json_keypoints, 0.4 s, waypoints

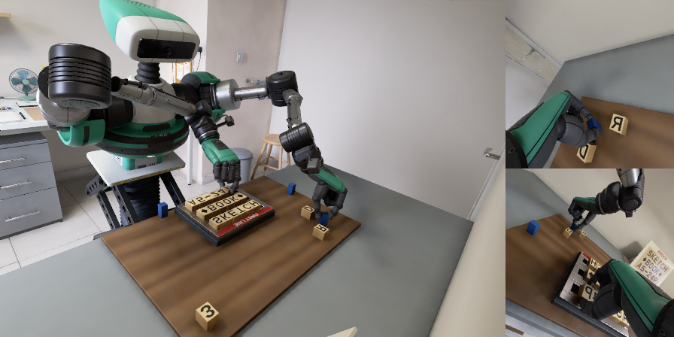R 404 54 55, 17 -4 -99, 99 -1 17, 13, tips 15 27 124, 16 67 125, 6 45 62, -10 42 56, -22 41 51. L 643 180 44, 0 0 -100, -66 -75 0, 6, tips 15 -32 125, 15 -62 126, 6 -44 74, -10 -40 66, -22 -39 59. Base. Camera 910 -423 429, -60 68 -41, 71 69 10
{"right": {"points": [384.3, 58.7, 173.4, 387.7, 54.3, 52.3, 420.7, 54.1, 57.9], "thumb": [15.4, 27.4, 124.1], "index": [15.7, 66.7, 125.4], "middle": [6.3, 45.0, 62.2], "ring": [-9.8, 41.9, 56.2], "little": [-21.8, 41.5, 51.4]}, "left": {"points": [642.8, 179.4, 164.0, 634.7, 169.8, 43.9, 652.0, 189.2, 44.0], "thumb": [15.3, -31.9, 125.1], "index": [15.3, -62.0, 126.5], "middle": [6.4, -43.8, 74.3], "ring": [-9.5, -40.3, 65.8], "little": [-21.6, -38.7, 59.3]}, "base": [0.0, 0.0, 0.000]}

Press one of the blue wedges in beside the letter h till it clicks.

{"right": {"points": [395.9, 59.6, 170.4, 389.0, 55.2, 49.5, 423.0, 55.0, 52.3], "thumb": [15.0, 26.2, 124.1], "index": [15.7, 67.6, 125.3], "middle": [6.3, 45.0, 62.1], "ring": [-9.8, 41.1, 56.1], "little": [-21.5, 41.5, 51.4]}, "left": {"points": [642.5, 179.5, 164.0, 636.4, 172.1, 44.0, 649.7, 187.1, 44.1], "thumb": [17.3, -50.0, 118.4], "index": [18.4, -44.5, 119.5], "middle": [6.4, -43.8, 71.3], "ring": [-9.5, -40.2, 62.8], "little": [-20.6, -39.7, 57.3]}, "base": [-0.2, 0.0, 0.000]}
